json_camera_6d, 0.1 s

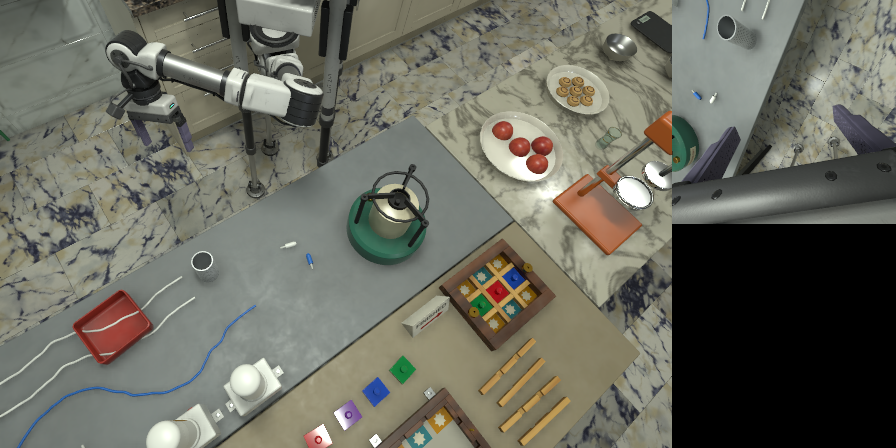R -410 -198 991, 6 69 72, -96 -17 24, 110. Base. Camera 1104, 10 -43 -90
{"arm": {"position": [-0.410, -0.198, 0.991], "rotation": [-0.286, 0.704, -0.650, -0.956, -0.166, 0.241], "gripper": 0.110}, "base": [0.000, 0.000, 0.000]}

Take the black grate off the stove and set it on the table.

{"arm": {"position": [-0.369, -0.180, 0.985], "rotation": [-0.222, 0.694, -0.685, -0.972, -0.106, 0.208], "gripper": 0.070}, "base": [0.000, 0.000, 0.000]}
